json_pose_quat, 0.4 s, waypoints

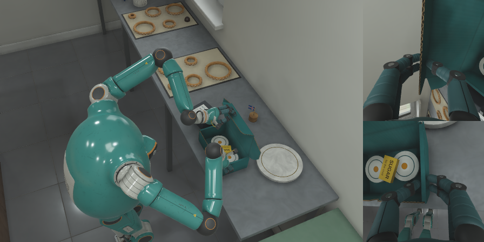R 489 -171 82, 45 15 -88, -1 -99 -17, 14, tips 0 -15 145, 12 16 146, -12 17 146. L 565 -33 263, 95 -1 -32, -32 -1 -95, 7, tips 0 13 144, 12 -11 146, -12 -11 146. Base. Camera -129 -1010 1548, 27 60 -75, 92 -40 1
{"right": {"position": [0.489, -0.171, 0.082], "rotation": [0.081, -0.970, 0.022, -0.228], "gripper": 0.014, "thumb": [0.000, -0.015, 0.145], "index": [0.012, 0.016, 0.146], "middle": [-0.012, 0.017, 0.146]}, "left": {"position": [0.565, -0.033, 0.263], "rotation": [0.409, -0.574, 0.574, -0.417], "gripper": 0.007, "thumb": [0.000, 0.013, 0.144], "index": [0.012, -0.011, 0.146], "middle": [-0.012, -0.011, 0.146]}, "base": [0.000, 0.000, 0.000]}

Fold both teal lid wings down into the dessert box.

{"right": {"position": [0.489, -0.171, 0.099], "gripper": 0.031, "thumb": [0.000, -0.024, 0.145], "index": [0.012, 0.024, 0.146], "middle": [-0.012, 0.024, 0.146]}, "left": {"position": [0.528, -0.029, 0.291], "rotation": [0.369, -0.608, 0.582, -0.395], "gripper": 0.031, "thumb": [0.000, 0.024, 0.145], "index": [0.012, -0.024, 0.146], "middle": [-0.012, -0.024, 0.146]}}
